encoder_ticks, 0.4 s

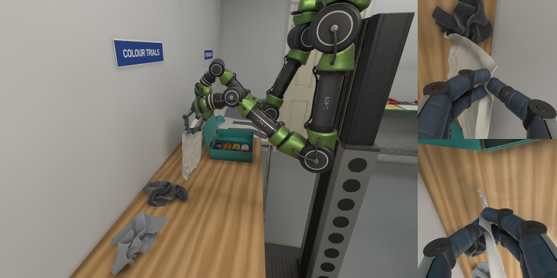R joints -15 16 121 -13 -98 -166, 539 -120 1190, 0 0 -100, -100 9 0, 0, tips 0 -5 146, 12 2 147, -12 5 148. L joints -13 -9 135 -10 -52 -166, 538 133 1188, 56 -11 -82, 83 0 56, 0, tips 0 8 145, 12 -5 146, -12 -7 146. Torso joints 799. Base. Camera 276 944 1494, 20 -90 -38, -98 -21 0
1872,2226,3428,1896,930,164,0,0,-5,146,12,2,147,-12,5,148,1897,1946,3580,1930,1457,162,0,0,8,145,12,-5,146,-12,-7,146,799,0,0,2048

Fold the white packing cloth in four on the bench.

1873,2233,3423,1896,928,163,0,0,19,132,12,-15,138,-12,-15,137,1898,1945,3579,1928,1473,166,0,0,-13,134,12,11,138,-12,8,139,799,0,0,2048
